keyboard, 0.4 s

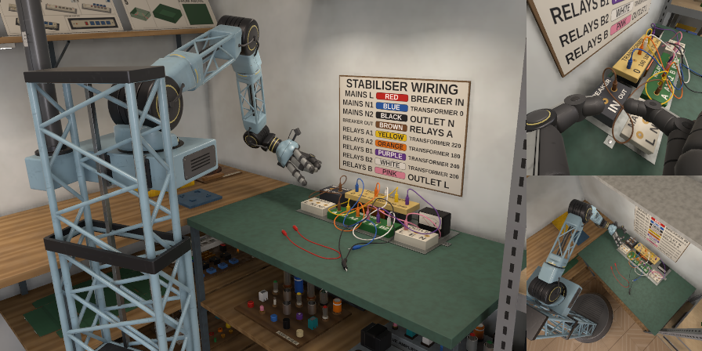R 185 524 1785, 83 46 -31, -33 -4 -94, 25, tips 0 -25 158, 30 125 157, 0 23 160, -30 124 157. Camera 1505, -1 29 96, 100 5 0

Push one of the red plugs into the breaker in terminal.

> a27 r9 s45 i9 e14 j19 x1
